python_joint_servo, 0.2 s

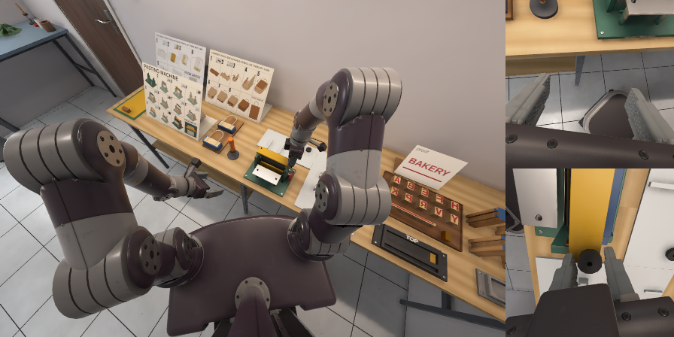R joints 9 10 29 109 0 32 -78, 384 -238 143, -1 0 -100, 93 -36 -1, 36. L joints 10 -9 52 127 105 35 15, 326 110 131, 36 -50 -79, -80 -60 1, 94. Torso joints 706. Base. Camera 8 -10 758, 50 -7 -86, -15 -99 0
right.servo_j([0.152, 0.180, 0.510, 1.895, 0.003, 0.564, -1.354])
right.gripper.move(0.036)
left.servo_j([0.173, -0.153, 0.915, 2.224, 1.833, 0.607, 0.260])
left.gripper.move(0.094)
torso.move(0.706)
base.move(0.000, 0.000, 0.000)

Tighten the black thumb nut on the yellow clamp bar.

right.servo_j([0.149, 0.180, 0.510, 1.893, -0.005, 0.566, -1.841])
base.move(0.000, 0.000, 0.001)
